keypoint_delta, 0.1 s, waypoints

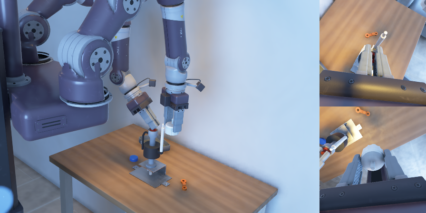R 75 518 1130, 1 100 1, 49 0 -87, 47. L 15 578 1256, 62 74 -26, -38 0 -92, 10. Base. Camera 803, 2 37 93, 100 -6 0

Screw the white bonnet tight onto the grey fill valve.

R500500501504500491495500508 L502499500483503467511503538 B501499500
